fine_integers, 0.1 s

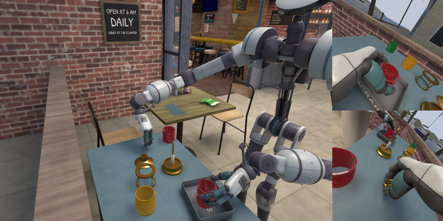R 701 -352 44, 1 1 -100, 21 98 2, 18, tips 21 38 153, 33 75 155, 9 77 154. L 665 137 72, 53 -64 -55, -77 -64 1, 81, tips 22 -8 153, 34 -108 155, 9 -110 154. Camera 1137 555 694, -49 -77 -41, -85 53 2
70095,-35173,4355,3298,31180,233,1781,2136,3782,15281,3324,7533,15460,898,7672,15399,66456,13675,7163,22271,-10392,11886,8095,2162,-794,15324,3420,-10842,15477,944,-11016,15446

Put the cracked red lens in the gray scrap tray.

70109,-35186,4357,3299,31180,233,287,2297,5087,14991,3199,6813,15248,870,7086,15162,66089,14159,7563,22270,-10395,11886,9949,2162,306,15324,3420,-11842,15477,944,-12016,15446
